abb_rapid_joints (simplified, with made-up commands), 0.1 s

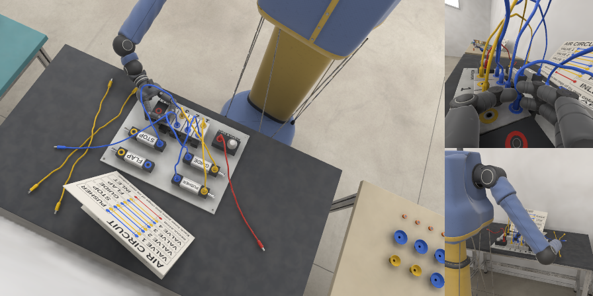R joints -8 43 -8 92 -54 34 95, 581 -276 80, 34 93 -11, 94 -33 13, 0, tips 0 -14 158, 15 5 160, -15 12 159. Torso joints 921. Base. Camera 951 110 1251, -32 -10 -94, -56 82 10
MoveAbsJ [-8.2,43.0,-8.4,92.5,-54.1,34.4,94.6], v10, fine, tool0;
g_MoveTo 0.2;
Set_thumb [0.0,-14.2,157.7];
Set_index [15.2,4.7,159.5];
Set_middle [-15.2,12.2,159.4];
Set_torso [921.0];
Set_base [0.0,0.0,0.0];

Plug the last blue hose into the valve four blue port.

MoveAbsJ [-8.2,42.8,-8.4,92.4,-54.1,34.7,94.5], v20, fine, tool0;
g_MoveTo 0.0;
Set_thumb [0.0,2.5,147.6];
Set_index [15.2,-8.9,151.3];
Set_middle [-15.2,-1.9,152.0];
Set_base [0.0,0.1,0.0];
